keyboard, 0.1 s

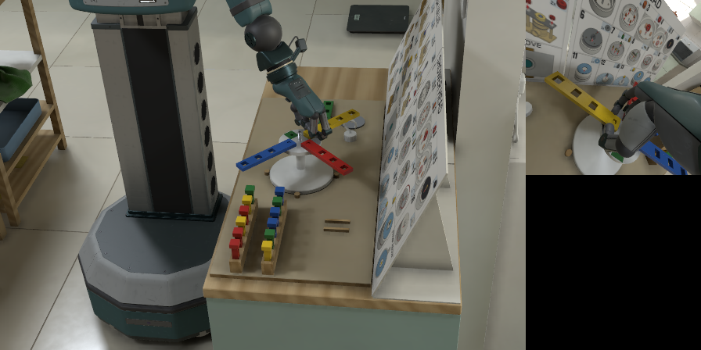R 42 962 1454, 5 99 9, 58 4 -82, 10, tips 19 29 107, 20 63 109, 6 45 63. Base. Camera 1061, -4 59 81, 100 6 0

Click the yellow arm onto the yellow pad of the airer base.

> x10
